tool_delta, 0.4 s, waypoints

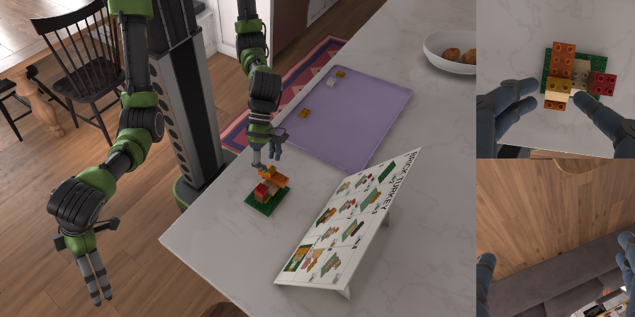R -383 689 227, -4 88 -48, 70 -32 -64, 126, tips 0 -75 146, 12 74 147, -12 74 147. L 42 742 577, 21 97 -12, -57 2 -82, 38, tips 0 28 145, 12 -26 147, -12 -27 146. Base. Camera 872, -5 78 62, 100 7 0

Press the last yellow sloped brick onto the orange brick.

R500500500i500500500m500500500 L502412478505491477508t500504500i500496500m500497500 B500500500
